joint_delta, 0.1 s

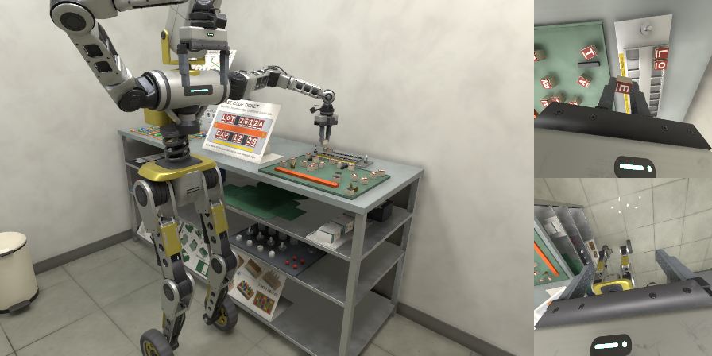R joints 148 39 -115 99 -45 98 -126, 364 -173 1267, 0 0 -100, 0 -100 0, 110. L joints 69 108 -90 74 -78 73 127, 196 688 952, 0 0 -100, 29 96 0, 25. Torso joints 463. Base. Camera 1060 -731 1326, -62 71 -34, 75 66 2

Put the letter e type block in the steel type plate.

R499501500502499499501500 L509505447457531468589490 T501 B500500500
